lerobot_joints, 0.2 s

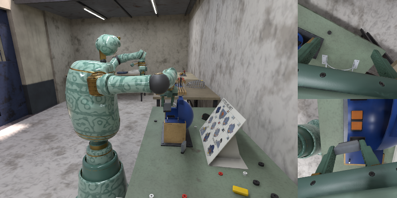R joints 102 34 -91 105 -107 87 -43, 472 -63 1010, 1 31 -95, 100 -4 0, 51. L joints 162 72 -132 125 154 -118 88, 354 339 1115, 0 0 -100, 0 100 0, 110. Torso joints 307. Base. Camera 195 -1097 1327, 14 96 -26, 99 -15 -2
{"right_j1.pos": 102.2, "right_j2.pos": 33.7, "right_j3.pos": -90.9, "right_j4.pos": 104.6, "right_j5.pos": -106.7, "right_j6.pos": 87.2, "right_j7.pos": -42.8, "right_grip.pos": 46, "left_j1.pos": 161.6, "left_j2.pos": 71.9, "left_j3.pos": -132.4, "left_j4.pos": 125.4, "left_j5.pos": 154.3, "left_j6.pos": -118.1, "left_j7.pos": 87.8, "left_grip.pos": 100, "t1.pos": 307.1, "forward.pos": 0.0, "left.pos": 0.0, "turn_left.pos": 0.0}

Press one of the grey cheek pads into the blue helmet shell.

{"right_j1.pos": 97.2, "right_j2.pos": 33.3, "right_j3.pos": -92.4, "right_j4.pos": 102.5, "right_j5.pos": -112.5, "right_j6.pos": 81.9, "right_j7.pos": -33.4, "right_grip.pos": 37, "left_j1.pos": 161.6, "left_j2.pos": 72.0, "left_j3.pos": -132.4, "left_j4.pos": 125.5, "left_j5.pos": 154.4, "left_j6.pos": -118.2, "left_j7.pos": 87.8, "left_grip.pos": 100, "t1.pos": 307.0, "forward.pos": -0.1, "left.pos": 0.0, "turn_left.pos": 0.0}
